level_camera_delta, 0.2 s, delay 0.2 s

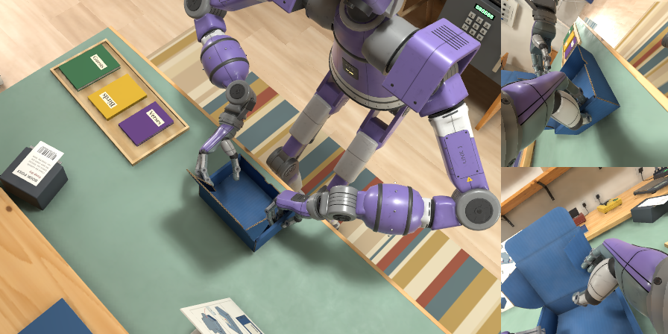R 26 1303 706, 29 47 -84, -95 0 -32, 52, tips 15 14 124, 21 80 126, 4 80 125, -13 81 122. L 182 1381 631, -27 93 -23, 76 5 -65, 3, tips 14 -36 124, 23 -53 125, 4 -56 124, -13 -59 121. Base. Camera 2167, 6 87 50, 100 -7 0

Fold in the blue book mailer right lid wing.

R497500555500472500501t500500500i501502500m500500500r500500500 L501510499500500499497t506467484i496519491m500510495r500503499 B500500500
